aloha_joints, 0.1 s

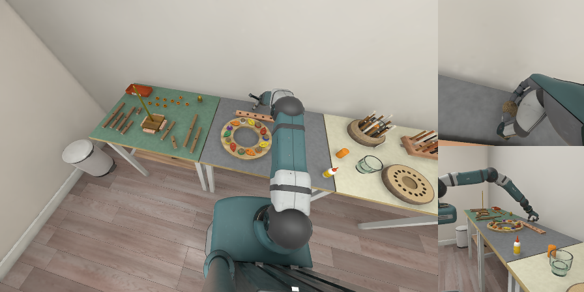R joints 3 69 61 9 31, 827 -15 22, 16 30 -94, 88 -47 0, 18, tips 17 20 107, 18 63 109, 7 44 69. Torso joints 616. Base. Camera 9 178 773, 53 4 -85, 7 -100 0
[0.060, 1.197, 1.064, 0.153, 0.546, 0.19, 0.017, 0.020, 0.107, 0.018, 0.063, 0.109, 0.007, 0.044, 0.069, 0.616, 0.000, 0.000, 0.000]

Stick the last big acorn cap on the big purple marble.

[0.035, 1.064, 1.235, 0.121, 0.543, 0.03, 0.016, 0.022, 0.105, 0.018, 0.059, 0.107, 0.007, 0.044, 0.066, 0.616, 0.000, 0.000, 0.000]
